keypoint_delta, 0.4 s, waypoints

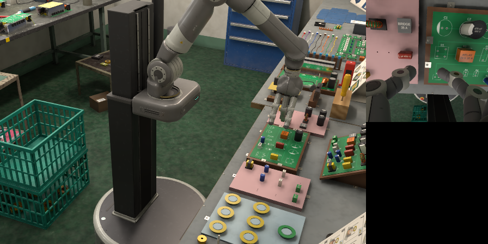R 452 797 1509, 0 100 -1, -41 -1 -91, 38, tips 0 -32 176, 30 124 158, 0 30 178, -30 123 158. Base. Camera 881, 2 49 87, 100 -3 0

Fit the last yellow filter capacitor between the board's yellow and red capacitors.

R526511658496499494500499502t500500500i500501499m500500500r500500499 B500500500
